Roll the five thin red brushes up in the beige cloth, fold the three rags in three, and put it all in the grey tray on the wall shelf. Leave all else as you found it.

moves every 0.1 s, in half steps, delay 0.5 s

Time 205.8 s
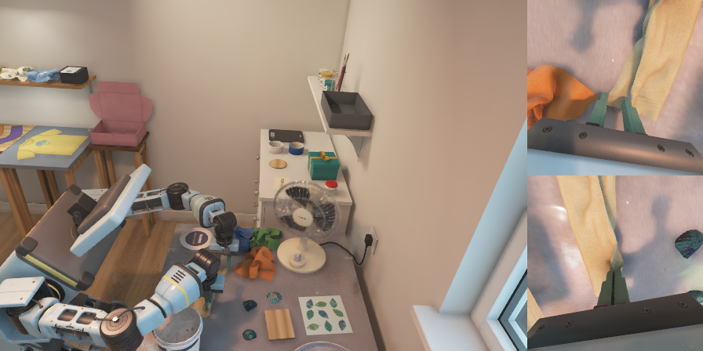C530 R466767484500599514600500496002e416726418 L476775528500599486400500503025e422731589

hold
hold
hold
L500504500500500502497
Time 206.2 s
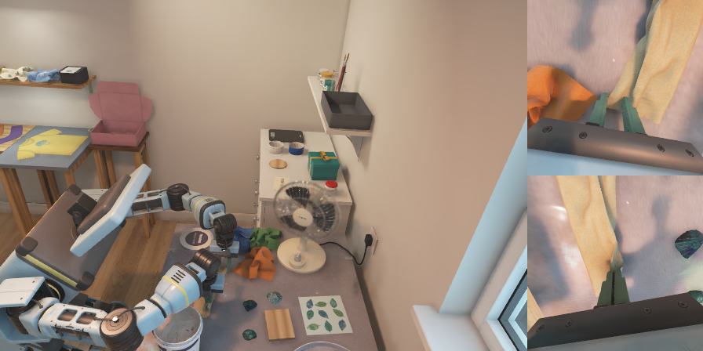C530 R466767484500599514600500496002e416726418 L476776528500599486400500503025e422731589

L500504500500500500496
L500504500500500500500
L500504500500500500497
hold
L500504500500500500497
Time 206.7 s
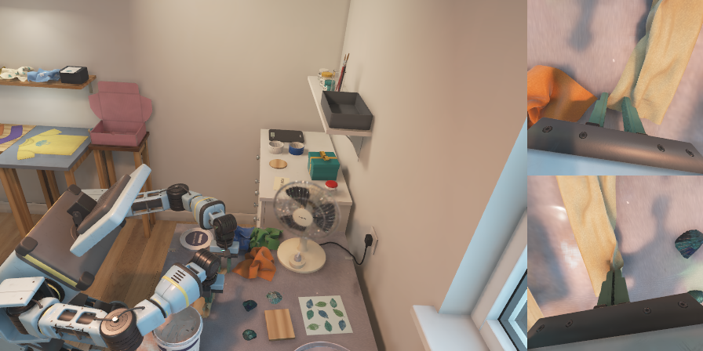C530 R466767484500599514600500496002e416726418 L476776528500599486400500503023e422731589

hold
L500504500500500500497
hold
L500504500500500502497
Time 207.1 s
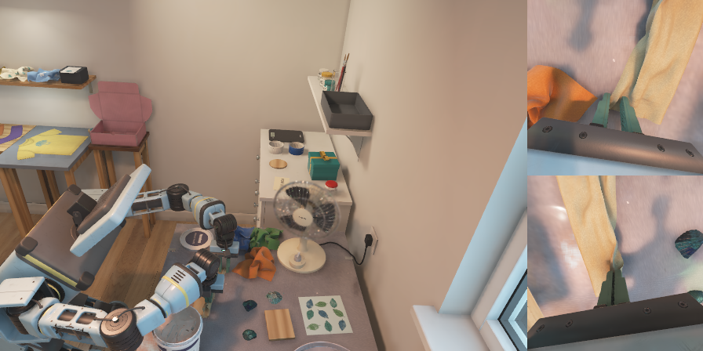C530 R466767484500599514600500496002e416726418 L476776528500599486400500503019e422731589

hold
L500504500500500500497
hold
L500504500500500500497
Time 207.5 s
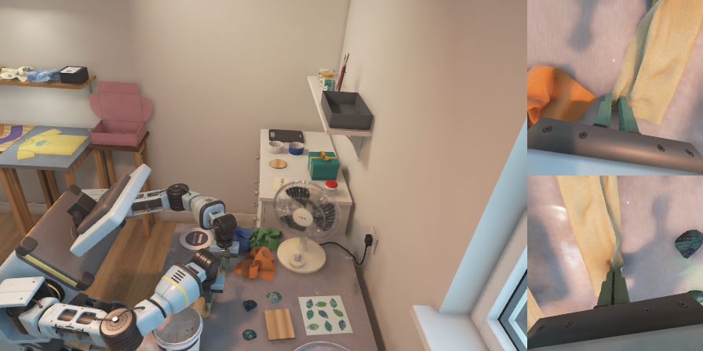C530 R466767484500599514600500496002e416726418 L476776528500599486400501503013e422731589

hold
hold
hold
hold
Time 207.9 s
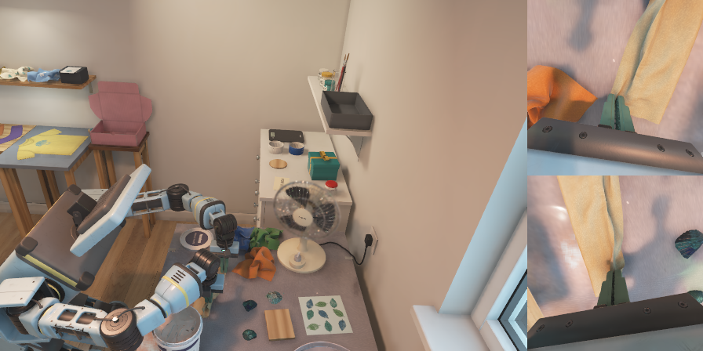C530 R466767484500599514600500496002e416726418 L476776528500599486400500503004e422731589

R500496498500498498500 L498494501500500498505
R500492498499498496500 L496486501501500496500
R498490500499500496500 L494476501
R496490499499502494500 L492474498499500496500e493480511
R497488497500500490500 L490472500499500489500
R494482499499500485500 L488470499500500484500
R492480500500500482500 L486466499500500482500
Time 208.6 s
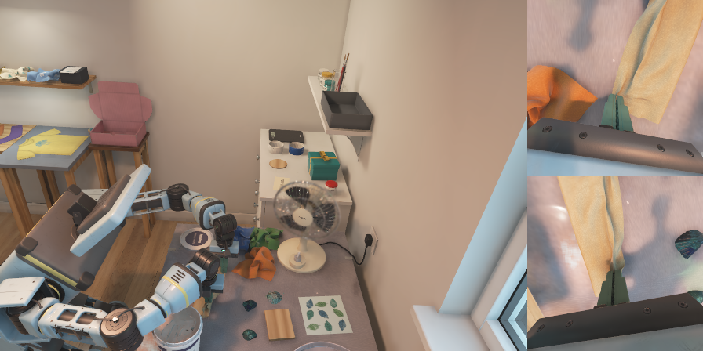C530 R466767483501599514600499497002e416726418 L476776529501599486400501503002e421731590

R492480500498500481500 L485466501498500481500
R490480500498500481500 L484466500498500481500
R488480499500500482500 L482470500498500481500
R486482499500500482500e485484476 L480472499498500481500
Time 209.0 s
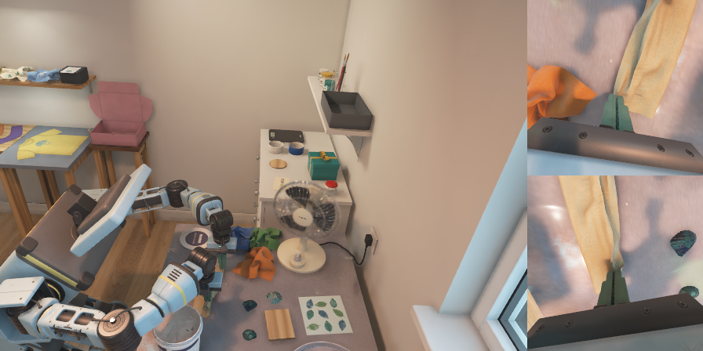C530 R465764483507599514600493497002e415724415 L474770528507599486400507503002e420726594

R486484499499500479500e484478480 L478476499499500479500
R484484500499498479500e483484475 L475478500499500479500
R482484500499498479500 L473482500499500479500
R482486500499500479500 L475484500499500479500
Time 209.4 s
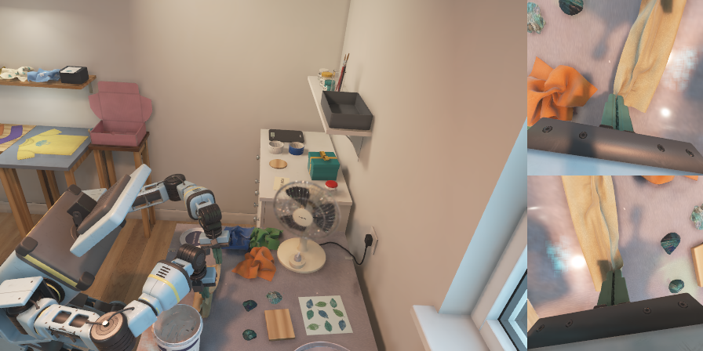C530 R463760483522597513598479497002e412721410 L470763528521597485402522503002e417723600

R482488500499500479500 L473486502501500480500
R480492499499500479500 L471490501501500480500
R475494500500500482500 L471494499498500481500
R473496500500500482500 L471496501498500481500
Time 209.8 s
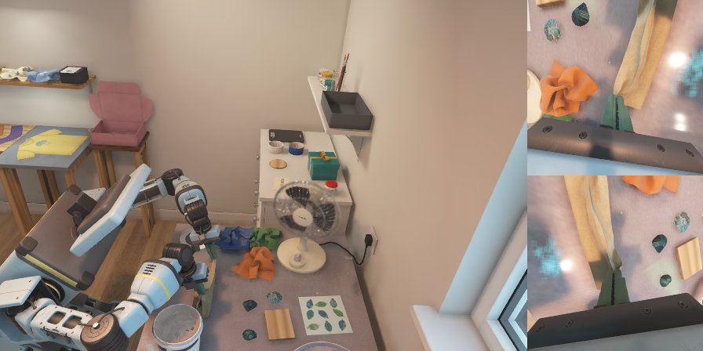C530 R460756483536592513593464497002e409718405 L465758528536592485407536503002e413720605

R473496502498500481500 L469496501500500482500
R473496500498500481500 L467498500500500482500
R475498500500500484500 L469498499500500484500
R485500501500500490500 L482498500499500489500
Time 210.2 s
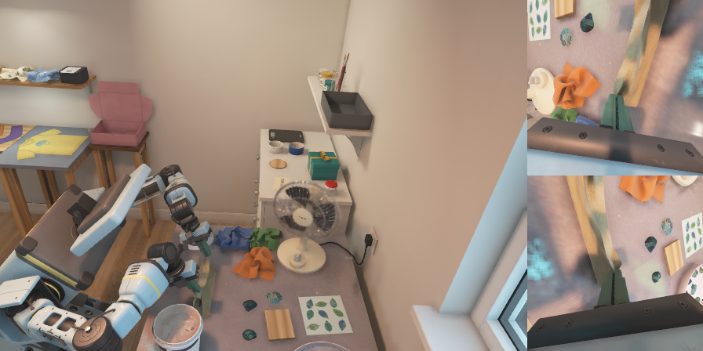C530 R456754483550586512586450498002e406716402 L459755528549586485414550503002e410719610

hold
R500500500
hold
hold
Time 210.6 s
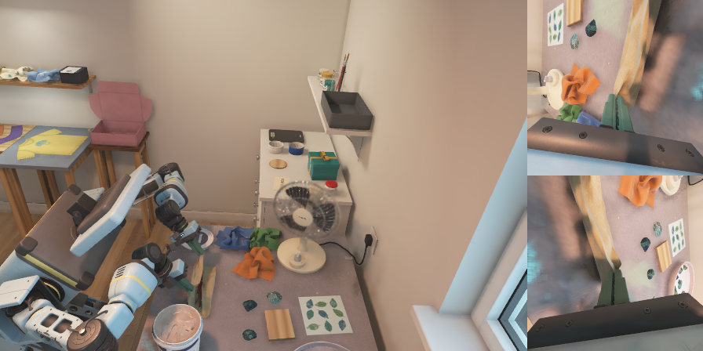C530 R450753483562578512578438498002e405715400 L452754528561578484422562503002e409719612

hold
hold
R502496500 L502496500
R504490499 L504492501e496488499
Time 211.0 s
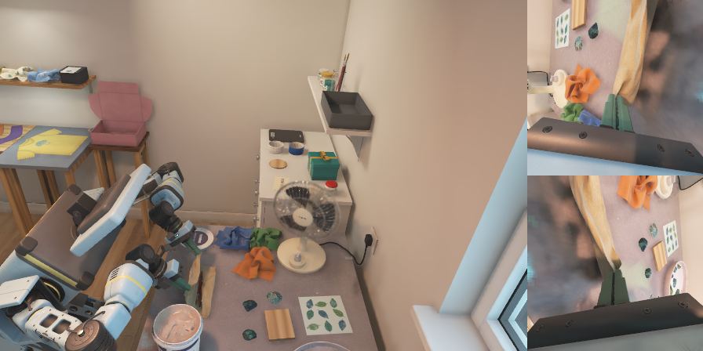C530 R449753483564576512577436497002e405715399 L451754528563576484423564502002e408719613

R506488499 L506488499
R506488499 L506488499
R506488501 L506488499
R504488501e501502502 L504488501
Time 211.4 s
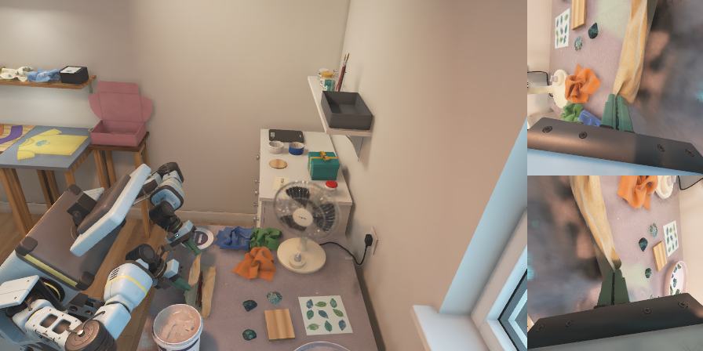C530 R449753483564576512577436498002e405715399 L451754528563576484423564502002e408719613

R504488499e505512503 L504488501
R506490499e506512501 L504490499
R504492501e503504503 L504492499
hold
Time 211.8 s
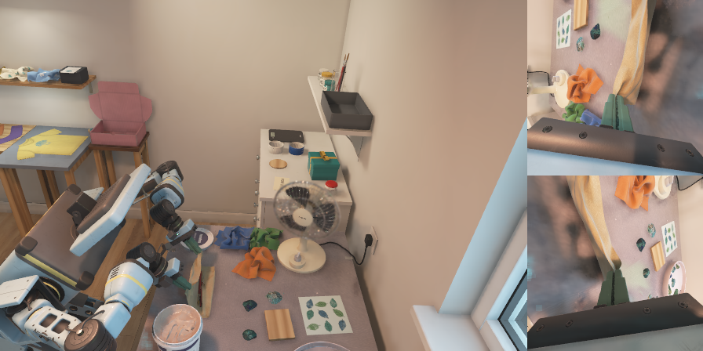C530 R450751483564576512577436497002e404714400 L452752528563576484423564502002e408717613

hold
L500500500
hold
hold
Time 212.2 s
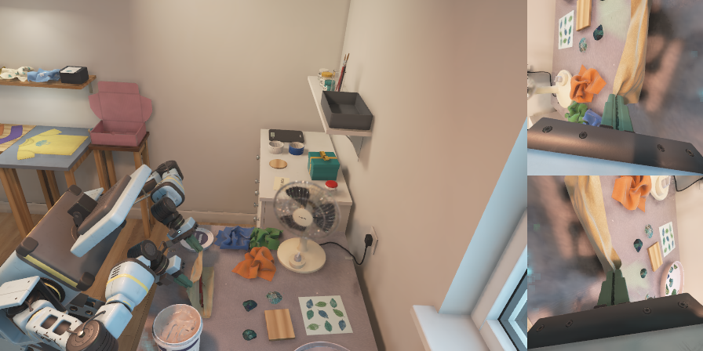C530 R451748483564576512577436498002e405716400 L453749528563576484423564502002e408716612

hold
hold
R485506501500500508500 L479508501501500506500
R469516501501500515500 L461516501501500515500
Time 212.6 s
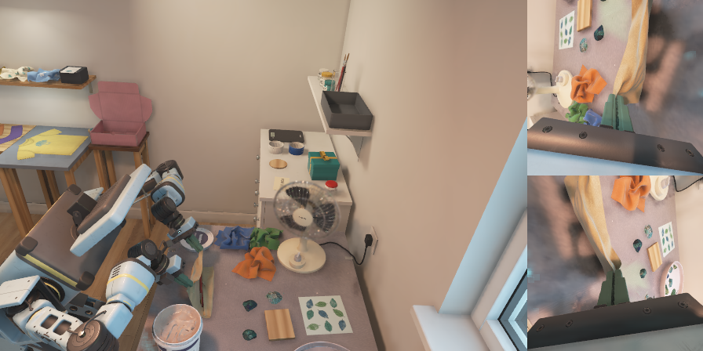C530 R451748483564576512577436498002e405716400 L453749528563576484423564502002e408716612

R463520501500500518500 L452520503502500519500
R463524501500500518500 L452524503501500521500
R463530501501500521500 L454530501501500523500
R463534501501500523500 L458534502501500523500
